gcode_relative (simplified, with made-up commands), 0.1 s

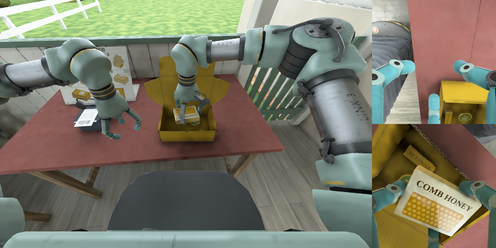R 494 -4 131, -1 -1 -100, -22 98 -1, 84, tips 0 -51 147, 43 24 147, -43 24 147. L 401 228 149, 0 0 -100, 82 57 0, 64, tips 0 40 147, 34 -20 147, -35 -20 147. Base. Head 0 49. Camera 101 1 513, 66 0 -75, 0 -100 0

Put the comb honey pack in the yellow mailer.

T1 G91 G1 X4.4 Y10.6 Z-0.9 A0.1 B0.0 C-2.3 S68.7
